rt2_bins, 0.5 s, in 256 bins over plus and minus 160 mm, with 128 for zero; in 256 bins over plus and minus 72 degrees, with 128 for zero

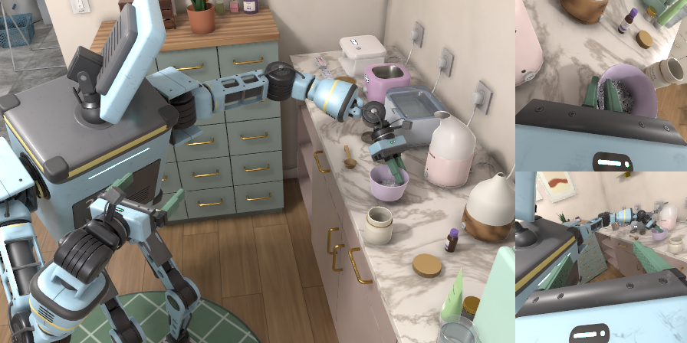R 408 -46 1209, -40 92 -7, 92 39 -9, 110. L 579 638 919, 73 -27 -63, -18 -96 20, 12. Camera 1103 -377 1792, -60 53 -60, 69 72 -6

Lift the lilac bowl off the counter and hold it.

0 143 154 82 127 126 113 0 116 98 129 129 128 124 236
